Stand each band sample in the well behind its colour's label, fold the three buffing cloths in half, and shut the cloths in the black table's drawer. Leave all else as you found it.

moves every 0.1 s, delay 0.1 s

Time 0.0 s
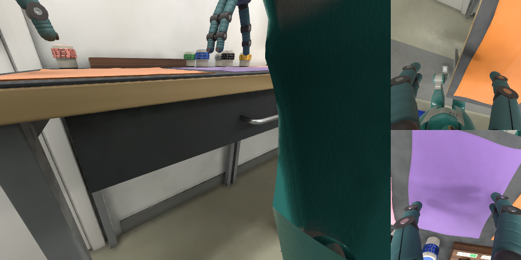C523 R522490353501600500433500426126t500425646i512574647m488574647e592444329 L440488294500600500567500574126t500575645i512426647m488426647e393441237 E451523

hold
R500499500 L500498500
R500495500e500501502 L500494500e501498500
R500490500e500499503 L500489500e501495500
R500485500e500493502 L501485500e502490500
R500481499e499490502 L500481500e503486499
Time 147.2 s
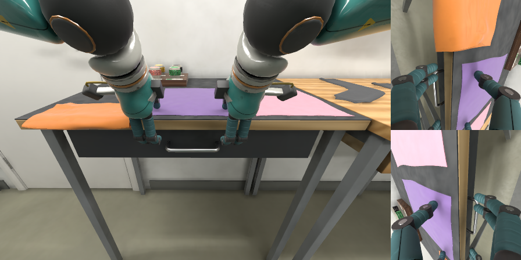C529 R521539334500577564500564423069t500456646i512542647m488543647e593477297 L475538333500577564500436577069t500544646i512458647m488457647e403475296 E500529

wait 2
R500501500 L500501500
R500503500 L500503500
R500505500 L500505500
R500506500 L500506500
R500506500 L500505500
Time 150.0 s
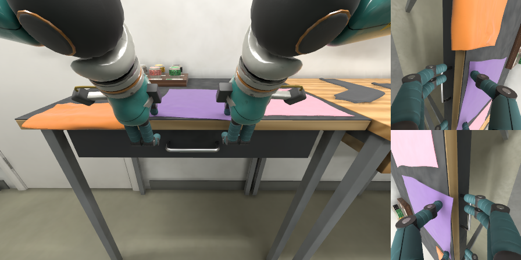C529 R521538328500576565500565424039t500466645i512523645m488523645e593478296 L475538327500576565500435576041t500535645i512477646m488476646e403477295 E500529

R501501496t500512498i500494499m500494499 L500499497t500497501i500497501m500499501
Rt500512497i500494499m500494499 Lt500496501
Rt500508499i500498501m500498501 Lt500493499i500504500m500504500
Rt500505499i500501501m500501501 Lt500481495i500515496m500514496
Rt500503501i500509502m500509502 Lt500498500i500501500m500501500
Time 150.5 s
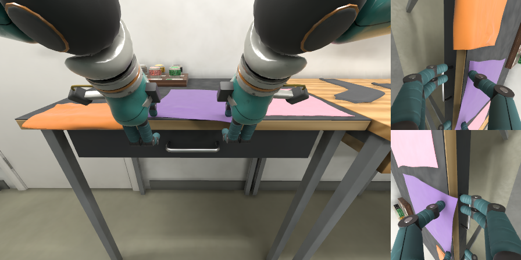C529 R521538328500576565500565424028t500471645i512516645m488516645e593478296 L475537326500576565500435576036t500532645i512478646m488479646e403477295 E500529

Rt500504501 Lt500488498i500505499m500506499
Rt500505501 Lt500497501i500490502m500490502
Rt500506501m500503501 Lt500502500i500486501m500486501
Rt500507500 L500502500t500508500i500482501m500482501
Rt500508499 L500500501t500509500m500487501
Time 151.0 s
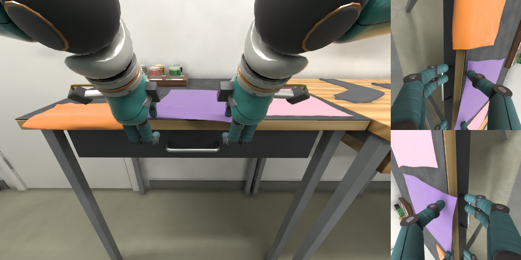C528 R521537327500576565500565424037t500470647i512524646m488525646e593478296 L475537326500576565500435576038t500530646i512475646m488475646e403477296 E500529

R500504500 L500497504t500508500
Rt500508499 L500496506t500503500
Rt500508498 L499498507t500499500
Rt500509498 L498500508
L498501509
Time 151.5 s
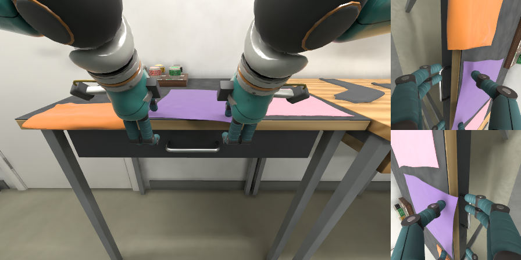C528 R521537328500576565500565424036t500472646i512524646m488525647e593478296 L475536328500576564500436576055t500538646i512465646m488465647e403476296 E500529

Rt500509498 L498501508
L499502506
L499503504
Rt500510498 L500504502
L500503501
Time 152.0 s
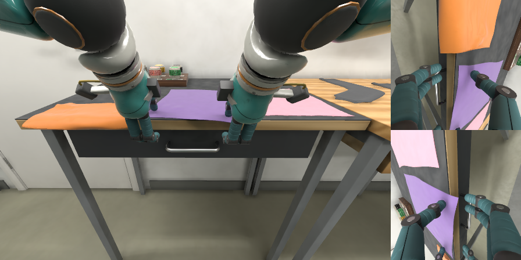C529 R521537328500576565500565424035t500472646i512524646m488525647e593478296 L474537331500577564500436577054t500537646i512465646m488465647e402475295 E500529

Rt500510497
hold
Rt500510497
Rt500510497
L500501500
L500503500
Rt500511497 L500505500
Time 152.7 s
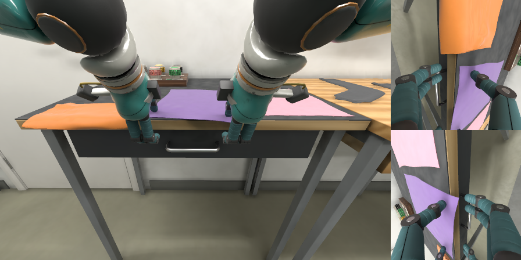C529 R521537328500576565500565424035t500473645i512524646m488525647e593478296 L474538332500576564500436576054t500537646i512465646m488465647e402476295 E500529

L500506500
L500506501499500500500t500499500
L500505501t500498500
L500504501
hold
L500504500t500497501
Rt500512497 L500504498
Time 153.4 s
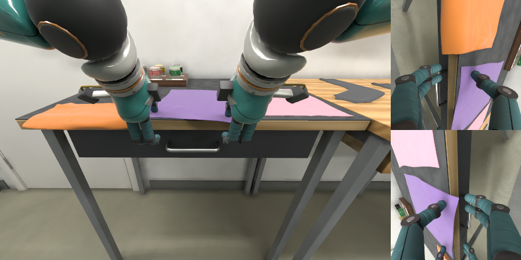C529 R523539326500576565499565424035t500473645i512524646m488525647e594480294 L476540331501576565500435576055t500538645i512465646m488465647e403479295 E500529

L500504497
L500504496t500495500
L500504495
L500504494t500493499
L500504493t500491499
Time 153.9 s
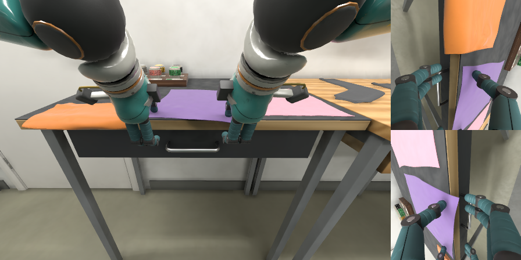C529 R521537328500576565500565424034t500474645i512524646m488525647e593478296 L474538331500576565499435576058t500540646i512465646m488465647e402477295 E500529

L500504492
L500504493t500489499
L500504493
L500504493t500488498
L499504492t500487498
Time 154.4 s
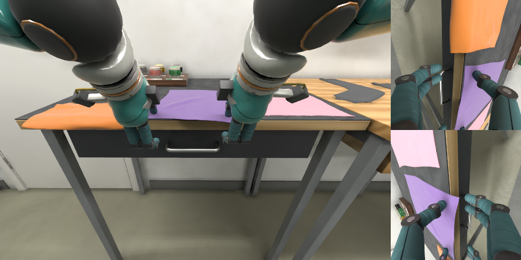C529 R521537328500576565500565424034t500474645i512524646m488525647e593478296 L475538328500576565499435576058t500541646i512465646m488465647e402478295 E500529

L499504492t500486498
L499504492t500486498
L500505492t500486498
L500504492t500485498
L499504493
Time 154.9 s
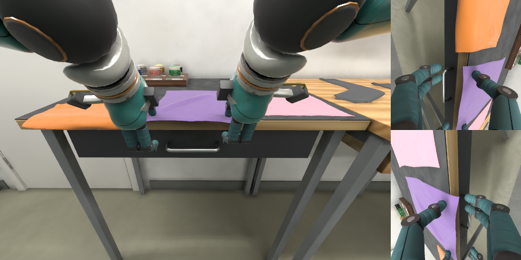C529 R521537328500576565500565424034t500474645i512524646m488525647e593478296 L475538326500576565499435576056t500539646i512465646m488465647e402479294 E500529

hold
L499505496t500485497
hold
Lt500484497
Rt500506499m500498500 Lt500493499i500501500m500502500
R500503497t500507499i500496500m500495499 L499503496t500492499i500504500m500505499
R500502497t500506499 L499502497t500493499
Rt500507498i500496499m500496499 L499501499i500504500
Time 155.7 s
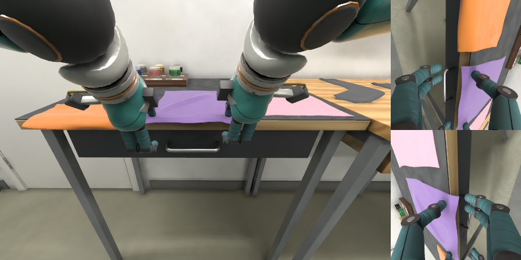C529 R521537328500576565500565424034t500473646i512524646m488524647e593478296 L475538324500576565500435576054t500538645i512466646m488467647e402479294 E500529

R500501499t500508498 L499501500t500491499i500504500m500503500
Rm500498500 L499500500t500490499i500504500m500504500
R500501499i500499500 L499500500t500489498i500504499m500504499
R500501499 L499500500t500501500i500504500m500504500
R500501499t500507498i500499500m500499499 L499500500t500493499i500505500m500504500
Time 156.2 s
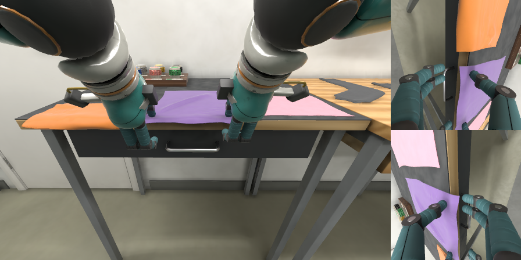C529 R521537328500576565500565424028t500475645i512520645m488519646e593477296 L475537325500576565500435576045t500534645i512472646m488473646e402478295 E500529

R500500499t500508498i500498500m500498499 Lt500501500i500500501m500500501
Rt500509498i500497500m500497499 L500499501i500504501m500503501
Rt500508498 L500499501i500504500m500504500
R500501499t500509497i500496499m500496499 L500498501i500505500m500504500
R500500499t500509497i500496499m500496499 L500498501i500505500m500505500
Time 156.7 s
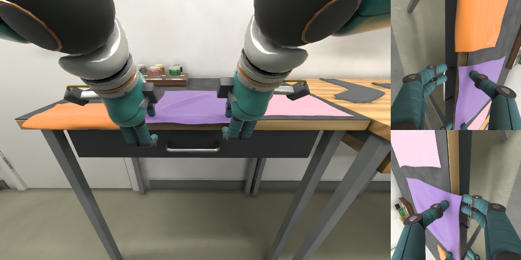C529 R521536328500576565500565424021t500479645i512517645m488517645e593477296 L474537325500577564500436577041t500534645i512477647m488476646e402478295 E500529

Rt500510497i500496499m500496499 L500498501i500505500m500504500
Rt500509497i500496499m500496499 L500499502i500505500m500504500
R500501499t500509497i500496499m500496499 L500499502i500505500m500505500
R500501499t500509497i500496499m500496499 L500498501i500505500
R500500499m500497500 Li500505500m500504500
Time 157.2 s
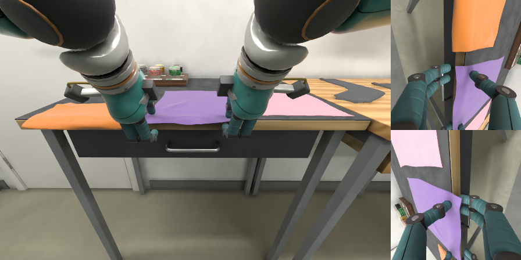C529 R521536328500576565500565424011t500484643i512512644m488511644e593477296 L474536326500577564500436577034t500535645i512484647m488482646e402477295 E500529

Rt500509498i500497500m500497500 L500499501i500505500m500505500
R501501499t500509497i500497499m500497499 L500499501i500505500
R501501499t500510497i500496499m500496499 L500498501i500505500m500505500
Rt500511496i500495499m500495499 Li500505500m500505500
Rt500512496i500495499m500495499 Li500506500m500505500
